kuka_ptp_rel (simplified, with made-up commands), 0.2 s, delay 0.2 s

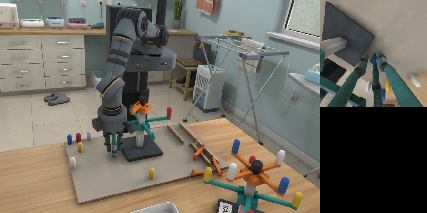R joints -6 47 65 83 -17 51 51, 484 -233 859, -18 10 -98, 96 -21 -20, 30. Torso joints 860. Base. Camera 1320 -473 1467, -81 40 -43, 41 91 9

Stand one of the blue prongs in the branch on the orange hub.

PTP_REL {A1 0.00, A2 -0.01, A3 0.06, A4 -0.03, A5 0.01, A6 -0.04, A7 0.03}
GRIP(9.2)
